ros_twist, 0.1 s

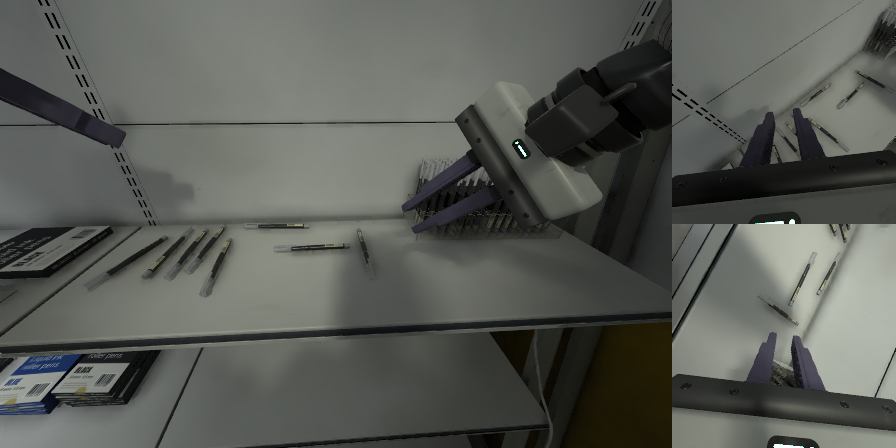R 469 -31 1206, 43 50 -75, 57 50 65, 24. L 405 405 1314, 70 -23 -67, -31 -95 0, 30. Base. Head 13 31. Camera 158 20 1366, 84 20 -51, 23 -97 0

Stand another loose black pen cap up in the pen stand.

right_twist: {linear: {x: -0.077, y: 0.091, z: -0.089}, angular: {x: -1.05, y: -0.08, z: 1.25}}
right_gripper: {position: 0.024}
left_twist: {linear: {x: 0.000, y: 0.000, z: 0.000}, angular: {x: 0.00, y: 0.00, z: 0.00}}
left_gripper: {position: 0.030}
cmd_vel: {linear: {x: 0.000, y: 0.000}, angular: {z: 0.00}}
head: {pan: 0.00, tilt: 0.00}
